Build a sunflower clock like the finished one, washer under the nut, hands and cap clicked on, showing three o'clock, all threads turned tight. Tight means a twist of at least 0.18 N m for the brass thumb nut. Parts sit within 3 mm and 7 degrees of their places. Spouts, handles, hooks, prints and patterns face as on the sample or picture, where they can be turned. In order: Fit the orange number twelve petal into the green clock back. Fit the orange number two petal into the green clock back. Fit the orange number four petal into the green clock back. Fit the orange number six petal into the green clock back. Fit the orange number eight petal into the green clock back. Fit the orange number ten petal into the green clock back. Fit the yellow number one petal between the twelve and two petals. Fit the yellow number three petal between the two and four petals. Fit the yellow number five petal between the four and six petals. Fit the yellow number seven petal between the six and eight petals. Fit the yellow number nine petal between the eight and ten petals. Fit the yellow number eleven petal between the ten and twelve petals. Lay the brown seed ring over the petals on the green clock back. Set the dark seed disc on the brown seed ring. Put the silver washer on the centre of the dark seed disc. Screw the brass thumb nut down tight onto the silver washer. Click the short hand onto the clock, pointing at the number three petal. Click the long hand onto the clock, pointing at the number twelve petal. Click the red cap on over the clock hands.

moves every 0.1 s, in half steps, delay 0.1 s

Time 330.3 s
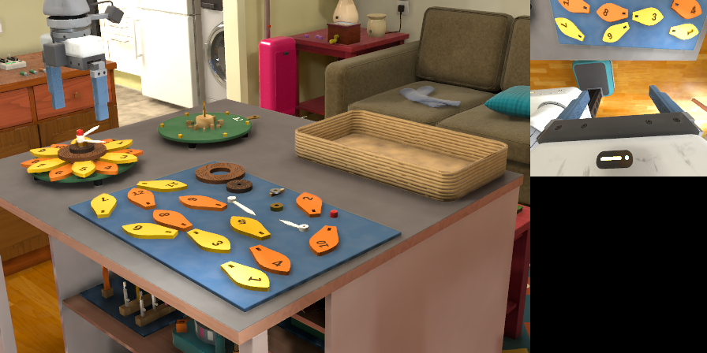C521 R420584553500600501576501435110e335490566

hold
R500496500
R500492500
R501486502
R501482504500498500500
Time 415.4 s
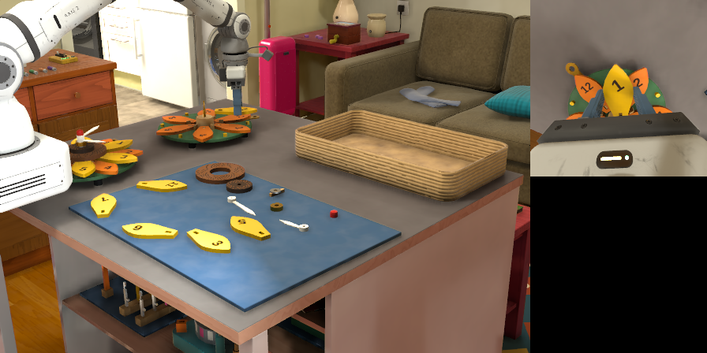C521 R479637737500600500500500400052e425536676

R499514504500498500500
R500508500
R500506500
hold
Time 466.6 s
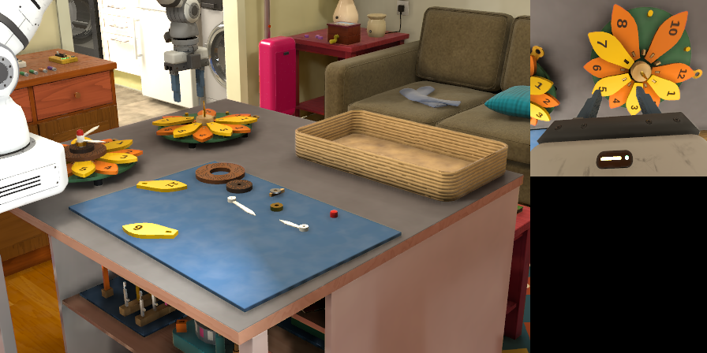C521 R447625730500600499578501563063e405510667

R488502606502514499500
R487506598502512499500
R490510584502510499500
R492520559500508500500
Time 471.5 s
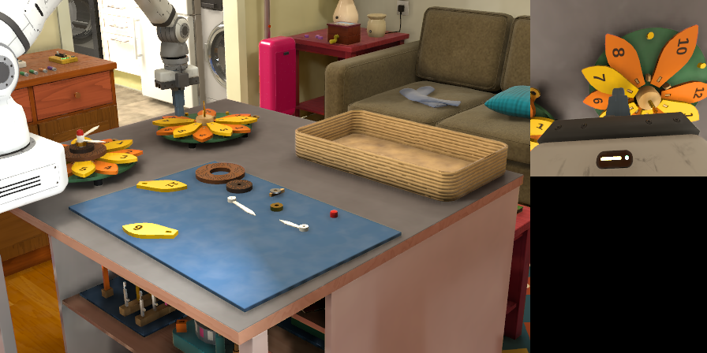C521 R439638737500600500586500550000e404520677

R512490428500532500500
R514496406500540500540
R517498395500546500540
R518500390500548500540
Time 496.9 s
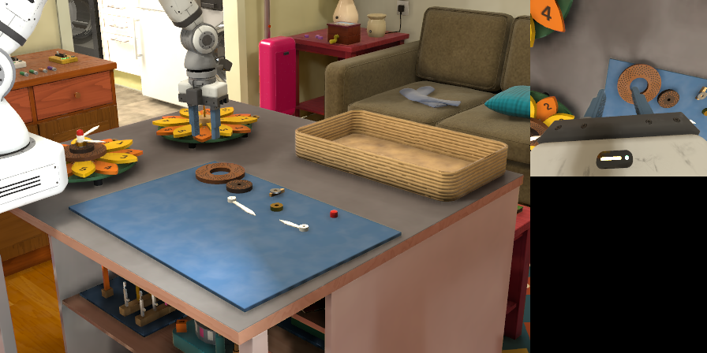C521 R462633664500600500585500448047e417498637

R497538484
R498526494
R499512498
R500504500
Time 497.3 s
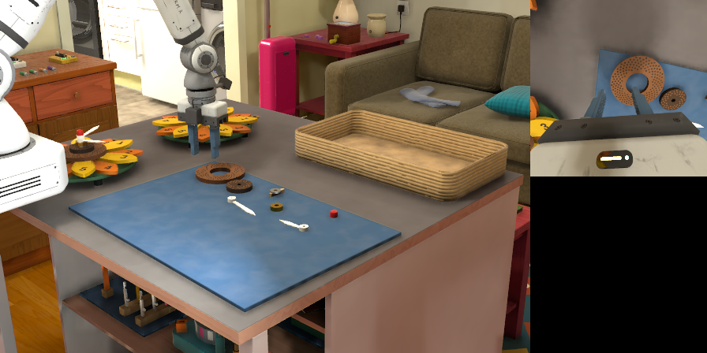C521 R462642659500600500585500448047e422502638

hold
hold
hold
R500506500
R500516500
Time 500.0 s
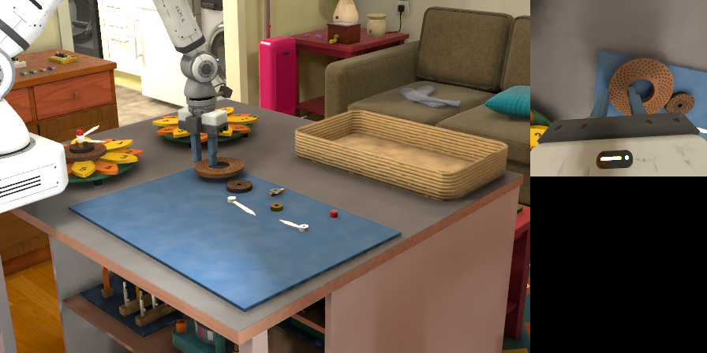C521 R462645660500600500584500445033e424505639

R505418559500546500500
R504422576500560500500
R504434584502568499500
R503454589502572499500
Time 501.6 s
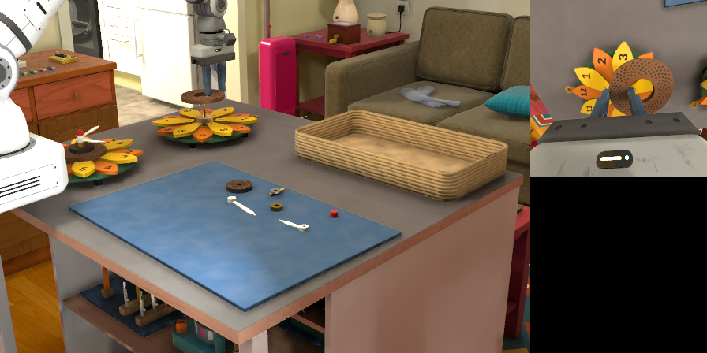C521 R465622730500600500419500441033e414517668

R502518549502540499500
R500530529502524499500
R500540513500512500500
R501548504
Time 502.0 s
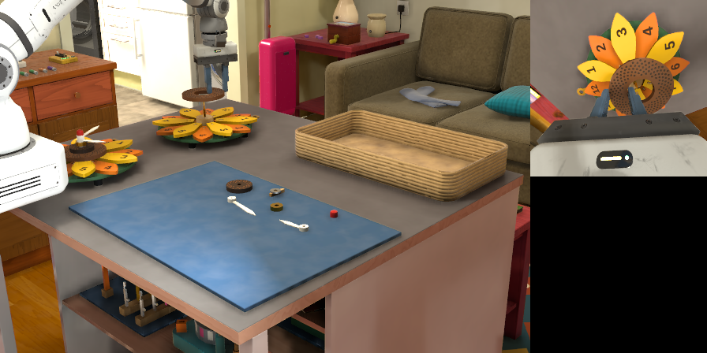C521 R466625741500600500405500469033e415527675

R500548500
R500536500
R499522498
R500510500
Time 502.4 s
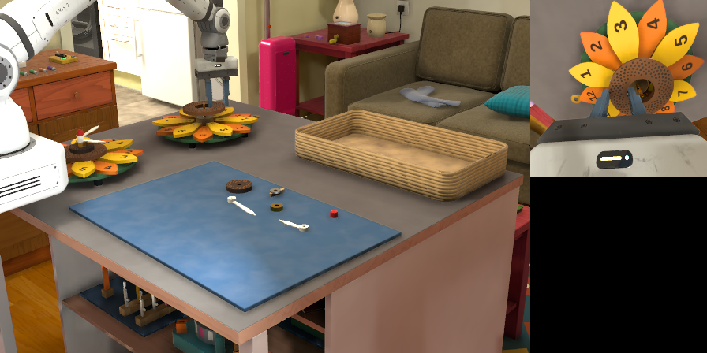C521 R466635742499600500404499470033e416532677

hold
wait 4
R499500498
R499504498
R499506498
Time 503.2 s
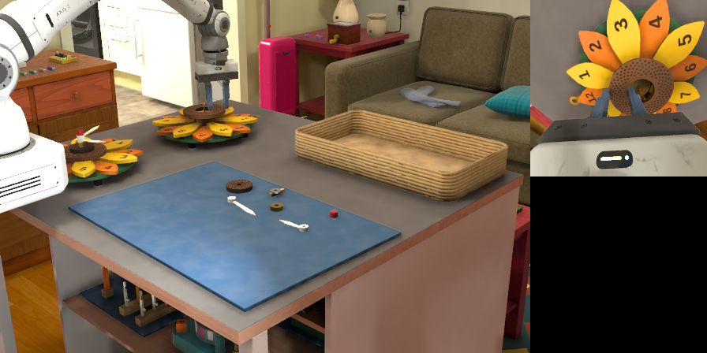C521 R466637742500600500405500470033e417533677

R500510500
R500510500
R500510500
R500510500
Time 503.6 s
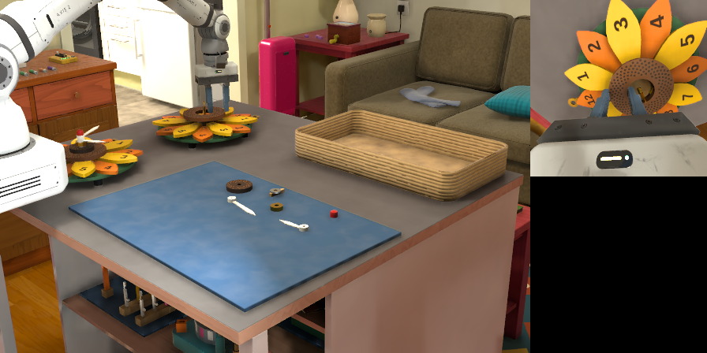C521 R466639742500600500405499470033e417534678

R500510500502502499510
R500506500502502499506
R499500498500500500500
hold
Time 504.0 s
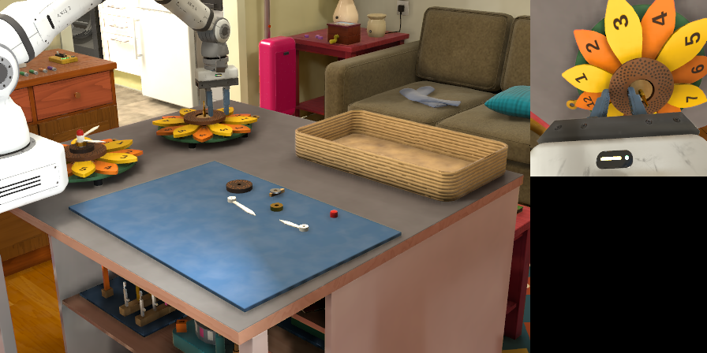C521 R466641742500600501404500471036e417535678

hold
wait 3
R500490500
R500476500
R500460500
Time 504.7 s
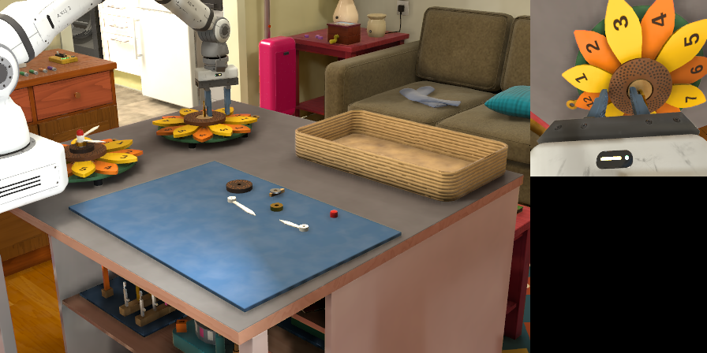C521 R466640742500600500404500471039e417535678

R499450498
R501446496
R501450489
R504466472500496500500
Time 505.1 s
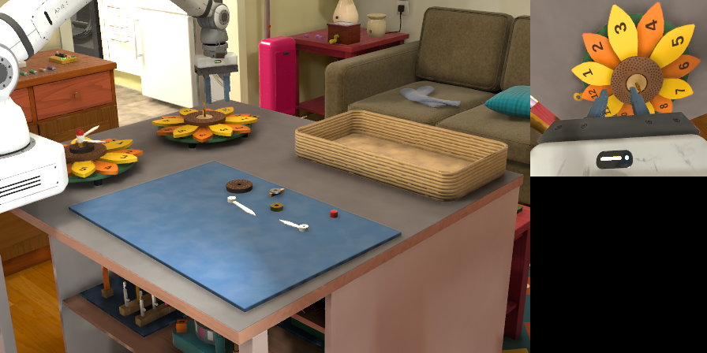C521 R466630741500600500404500471039e416529676

R507482452500494500532
R510492428500492500500
R513496411500490500500
R516498399498488501500
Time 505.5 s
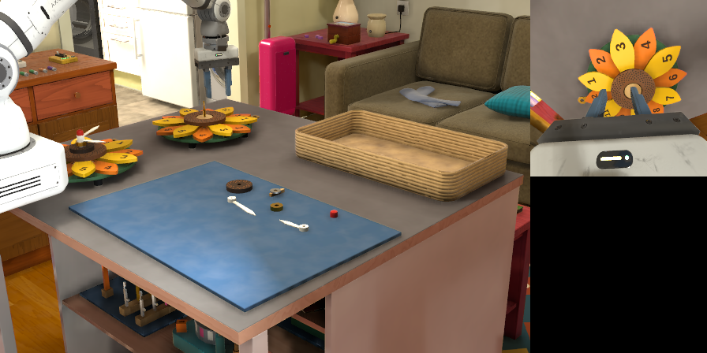C521 R467625732500600501406500467047e416521670

R517500395498488501500
R516500393500488500500
R514498394500488500500
R514498394498488501500
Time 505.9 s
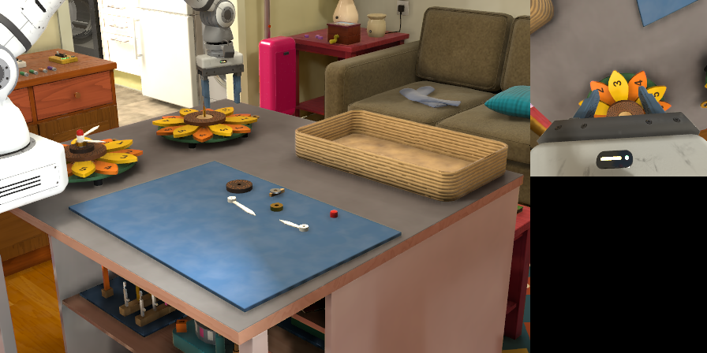C521 R471625709500600501409500459071e417511658

R516500393498488501500
R516500393500488500500
R516498393500488500500
R516500393498488499500
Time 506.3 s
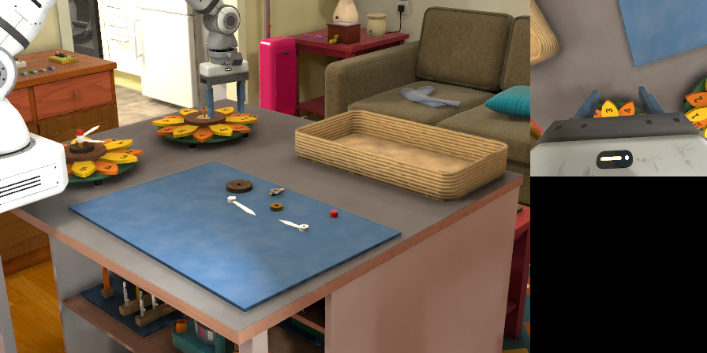C521 R474625686500600501413500451071e419504646

R516500393498488499500
R516500393500488500500
R516502393500488500500
R516514393498488501500
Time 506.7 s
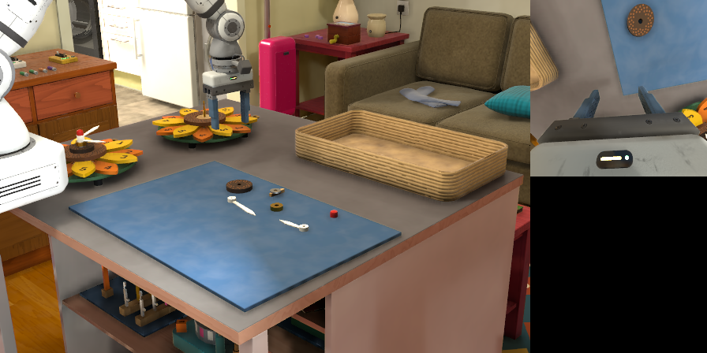C521 R478625663500600501418501443071e420500634

R516528397498488501500
R514544406498490501500
R512552419500490500500
R508556443
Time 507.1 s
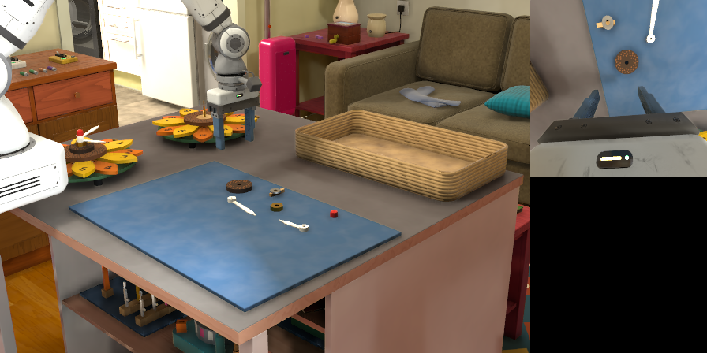C521 R481631641500600500423500436071e425500624

R504552463498496501500
R501540483
R501524496
R500512500
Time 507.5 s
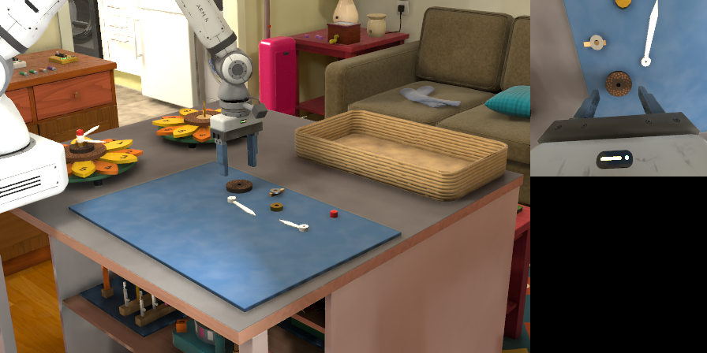C521 R482642633499600500426500433071e432506621

R500504500
hold
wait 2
R500508500
R500516500
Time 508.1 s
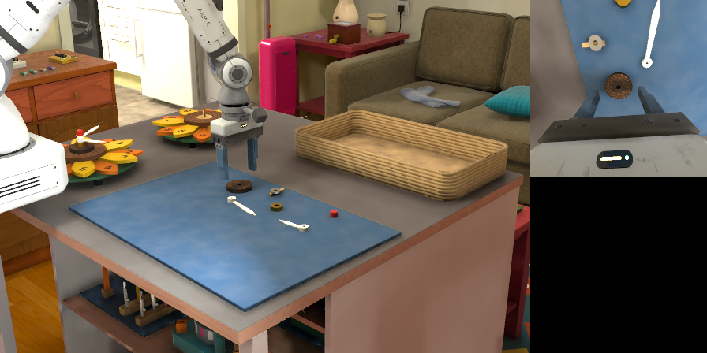C521 R483643633500600500426500433071e433507621

R500526500
R500530500
R500528500
R500522500
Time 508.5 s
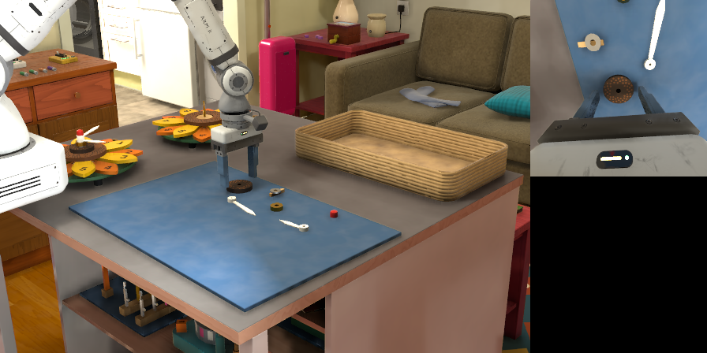C521 R482648633499600500426499433071e436510622

hold
R500502500
hold
R500500500500500500460
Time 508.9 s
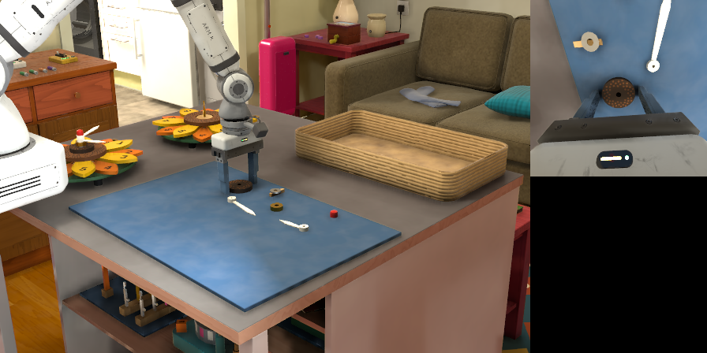C521 R483651633500600500426500433071e438512622

R500502500500500500460
R500500500500500500460
R500500500499500498460
R500500500499500498460
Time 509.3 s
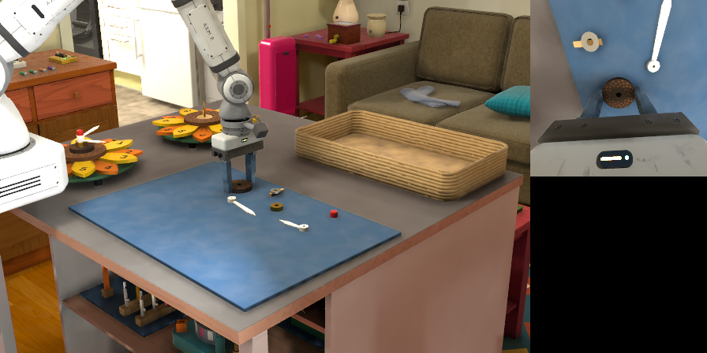C521 R483651633500600500426500433054e438513622

R500500500500500500490
R500500500500500500490
R500500500502500499490
hold
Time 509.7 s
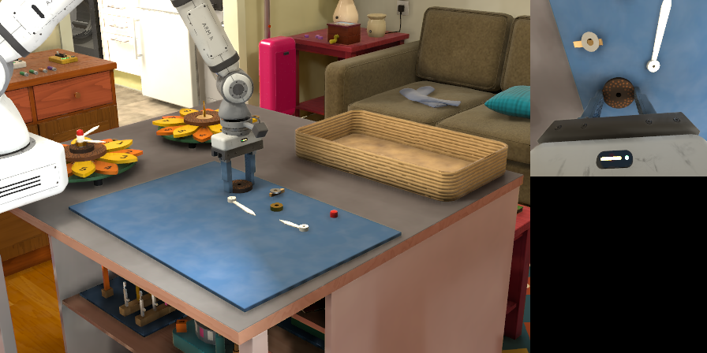C521 R483651633500600500426500433053e438512622

R500500500500500500500
hold
hold
hold
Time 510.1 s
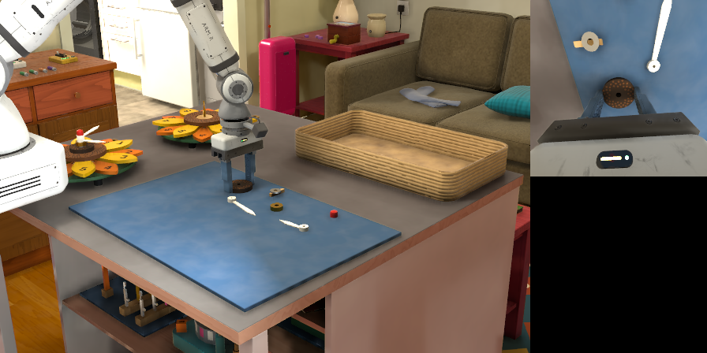C521 R483651633500600500426500433053e438512622

R500488500
R500474500
R499454498
R498438501500498500500
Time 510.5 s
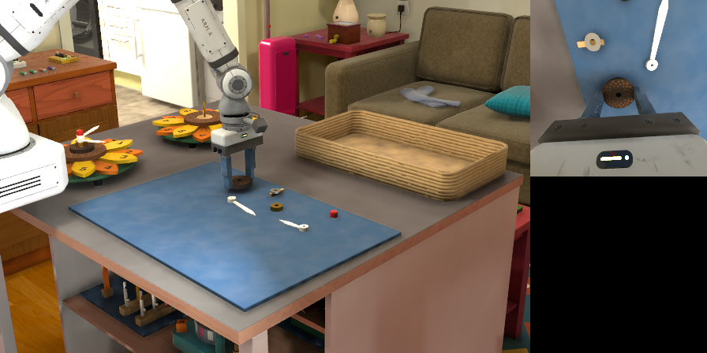C521 R483648633500600500426500433053e436511622

R495424512500494500500
R493418527501488502500
R488424551499476502500
R482436574500466500500
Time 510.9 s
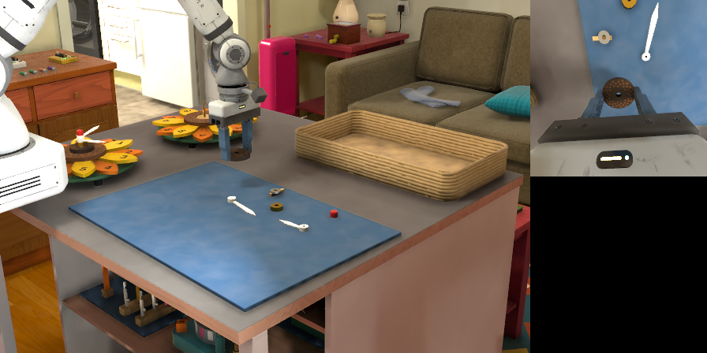C521 R482632637500600500430500428053e427501621

R477456592500456500500
R474474604500450500500
R474488610500448500500
R474496610500448500500
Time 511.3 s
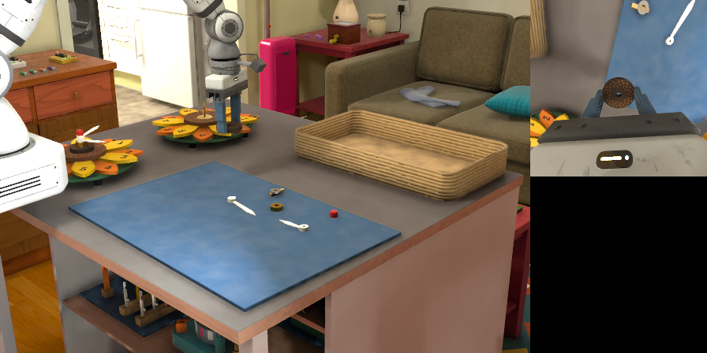C521 R477623657500600500458500409053e419497629

R472500609501448502500
R474500610502448501500
R472500610502448499500
R472500610500448500500
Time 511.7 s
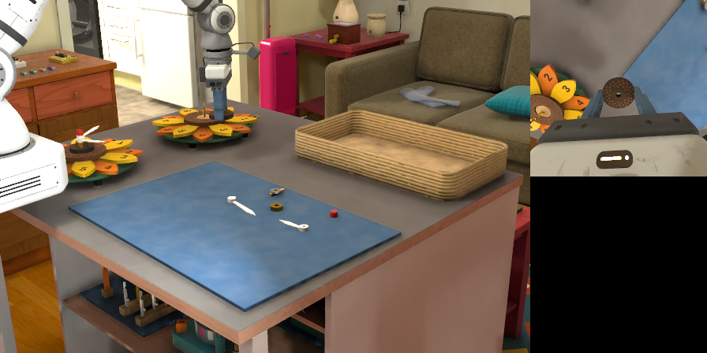C521 R471623681500600500496500400053e416499641

R472500609500448500500
R474500608500448500500
R474500608500448500500
R474500610502448499500
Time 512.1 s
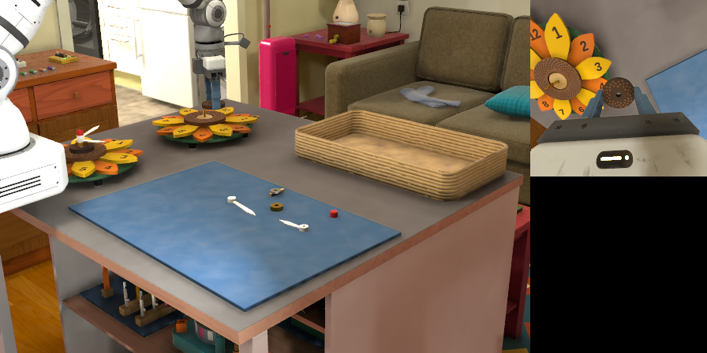C521 R465623704500600499535499406053e414504653

R474500608502448499500
R473500606500448500500
R475502597500454500500
R479508583500462500500
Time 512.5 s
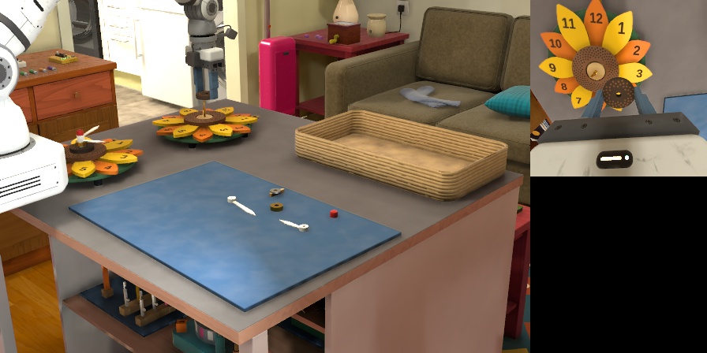C521 R459623727500600500568499427053e411512665

R486512558502472501500
R492516536502482501500
R496514516500492500500
R499510504
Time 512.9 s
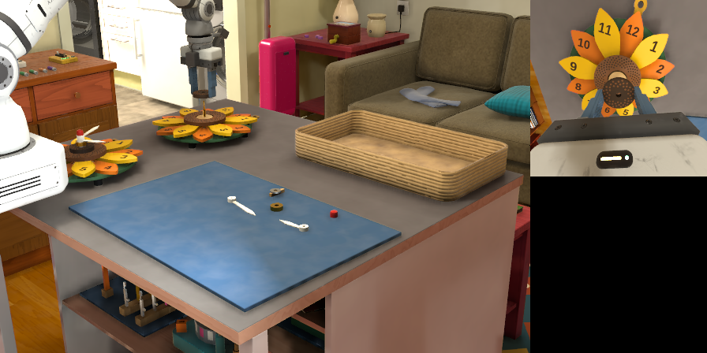C521 R456626739500600500580500441053e410520673

R500506500
hold
hold
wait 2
R500502500
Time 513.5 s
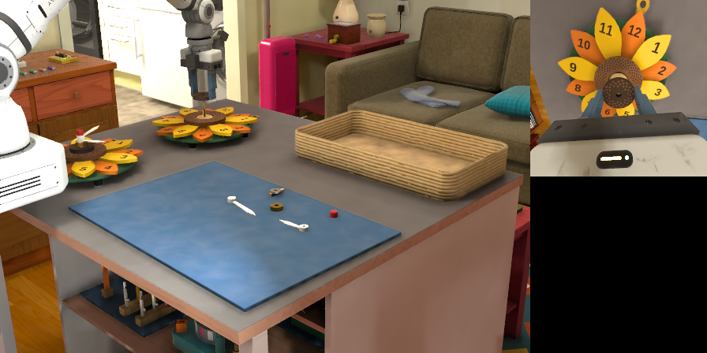C521 R456627739500600500580500441053e410521674

R500504500
R500508500
R499510498
R498512499
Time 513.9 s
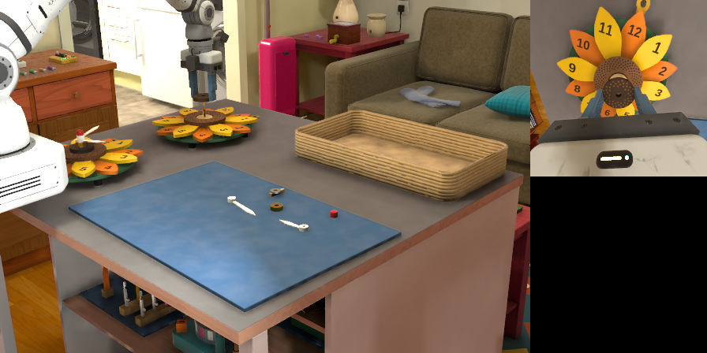C521 R456629739500600500580500441053e410522674

R500512500
R500512500
R500510500
R499510498
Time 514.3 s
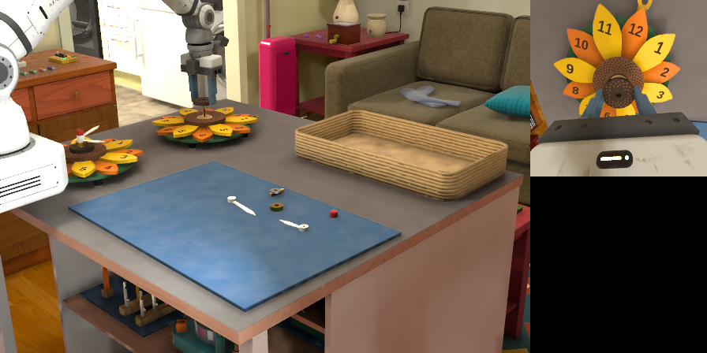C521 R456631739500600500580500441053e411523675

R500510500
R500512500
R500510500
R500510500
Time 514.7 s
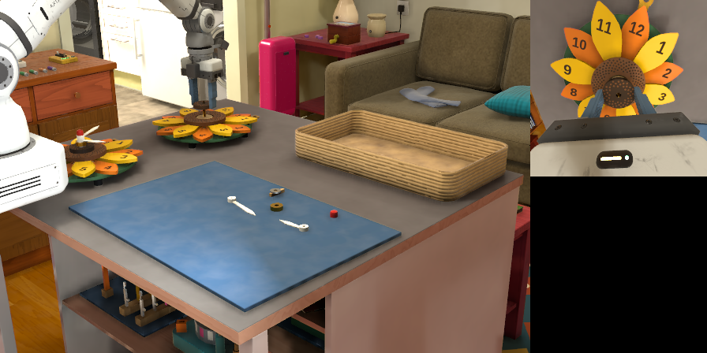C521 R456634739500600500580500441053e411524675

R500510500
R500512500
R499512498
R499512498
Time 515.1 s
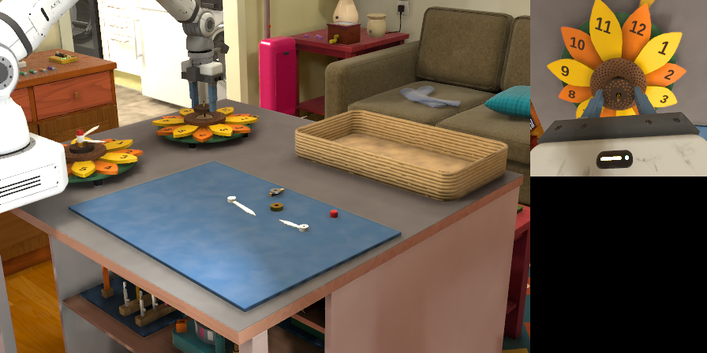C521 R456636739500600500580500441053e412526676

R500510500
R500510500
R498510501
R498510501
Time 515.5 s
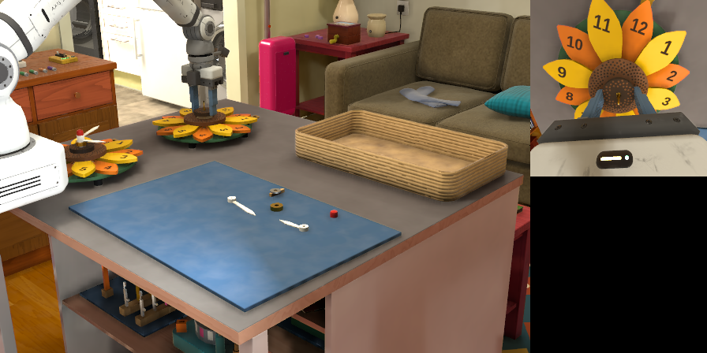C521 R456639739500600500580500441053e412527677

R500510500500498500516
hold
hold
hold
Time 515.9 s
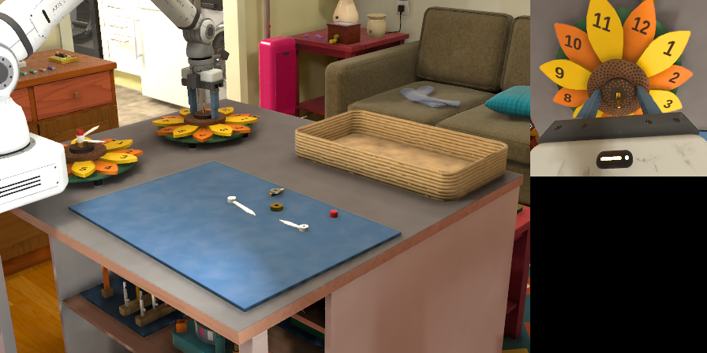C521 R456640739500600500581500441068e413528677

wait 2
R500490500
R500476500
R500460500
R499450498
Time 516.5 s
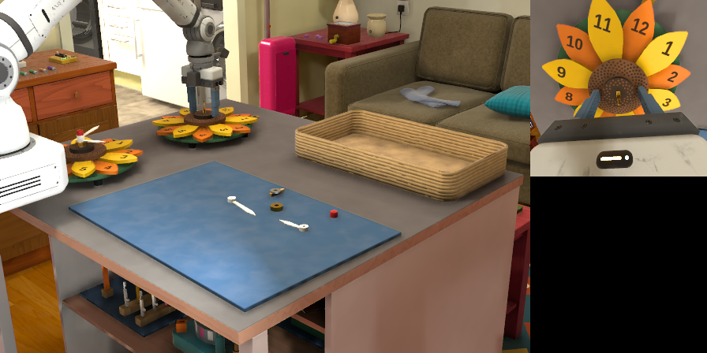C521 R456638739500600500581500441069e412527677

R501446496
R503452489
R510466472
R520482454
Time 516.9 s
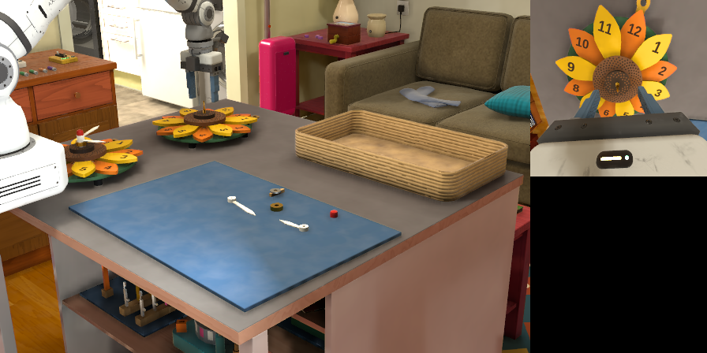C521 R456628738500600500581500441069e410521673

R528494431
R533498413500498500467
R538498401
R541498398
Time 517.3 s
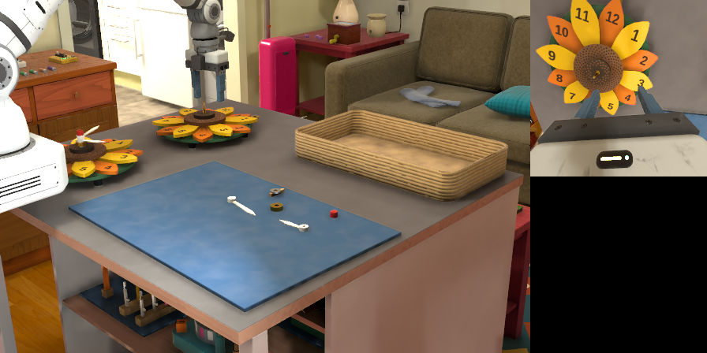C521 R462625724500600500581500442069e413514666

R540500396
R540500396500498500500
R540500396
R540498396
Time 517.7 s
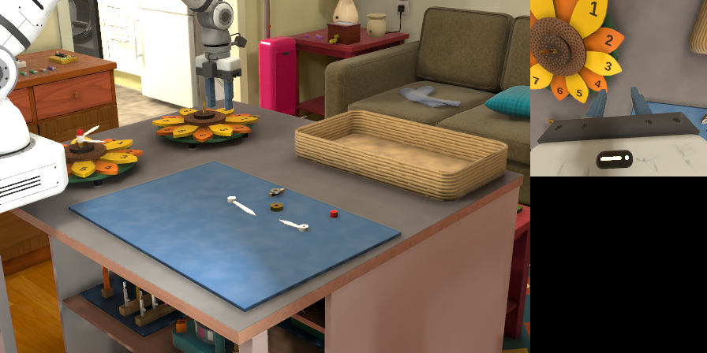C521 R471625702500600501582500443039e417508654

R540500396498498501500
R540500396
R540500396
R540500396499498498500
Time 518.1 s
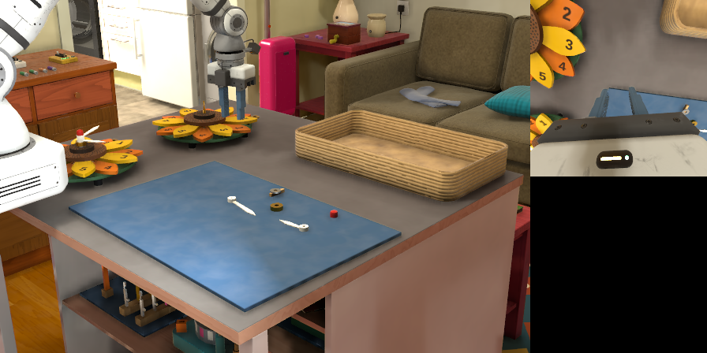C521 R480625680500600500582501443036e422505643

R540498396
R540498396498498501500
R542500396
R540504396
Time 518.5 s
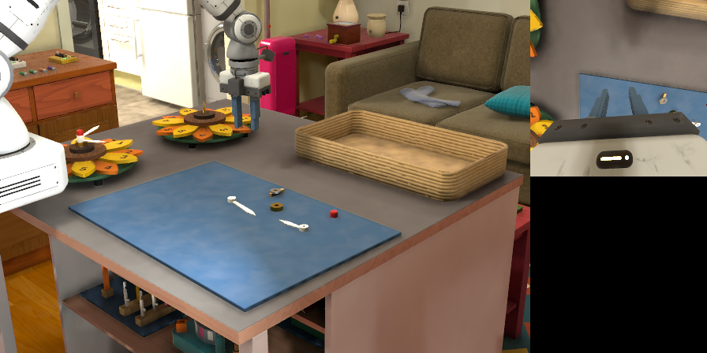C521 R488625657500600500583500445036e426503631

R538512397500498500500
R539522399
R535536408
R531548422
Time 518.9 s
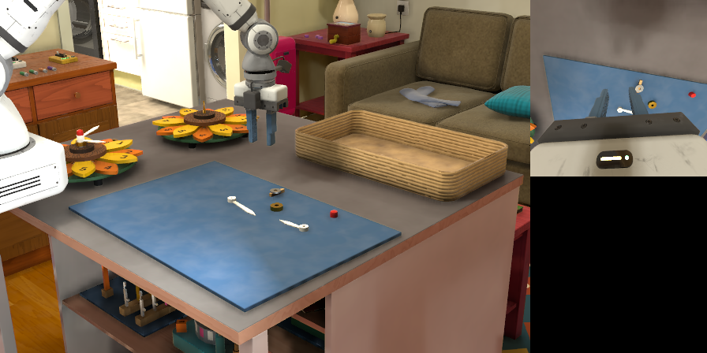C521 R497628635500600501584501445036e432505620

R521552446498498499500
R515548464
R506536484
R500526494
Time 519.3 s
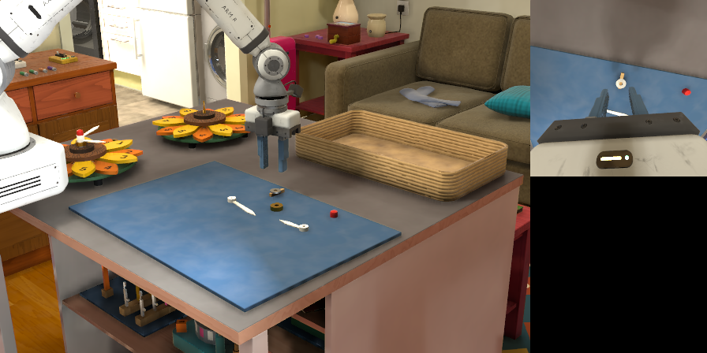C521 R502638623500600500584500446036e439513614

R500512500
hold
R500500500
hold
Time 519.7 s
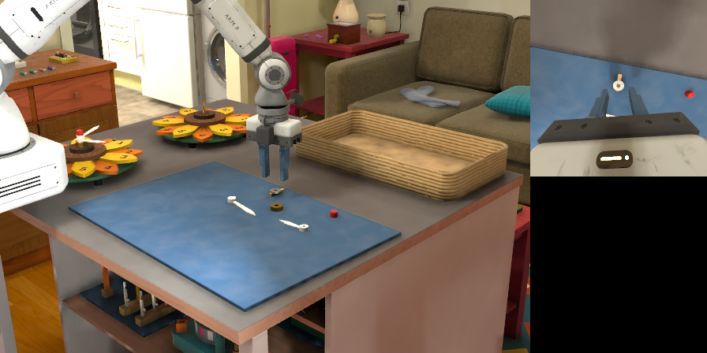C521 R503642622500600500584500446036e441515614

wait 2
R501508502
R501516502
R500524500
R500528500
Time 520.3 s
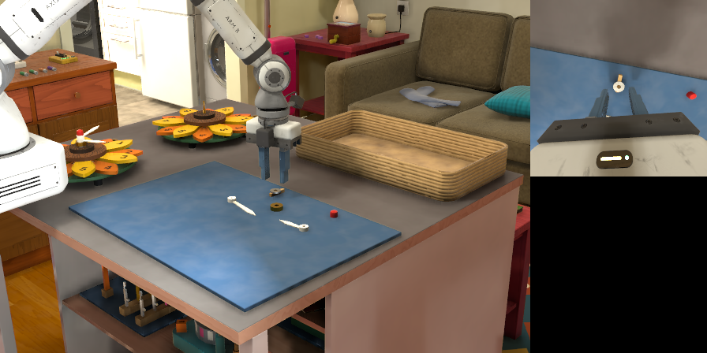C521 R503644622500600500584500446036e441516614

R500528500
R500522500
R500510500
hold
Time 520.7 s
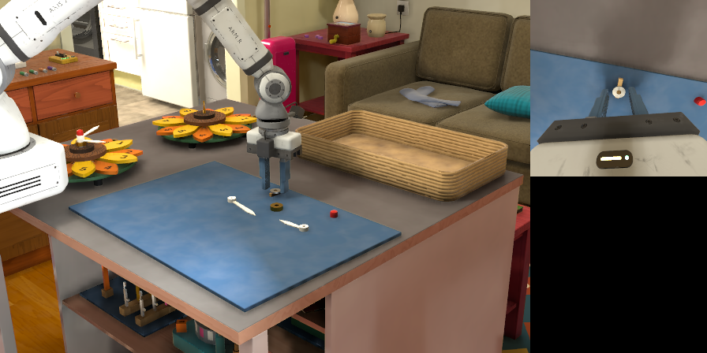C521 R503649622500600500584500446036e444519615

R500500500
R500500500500500500464
hold
R500500500
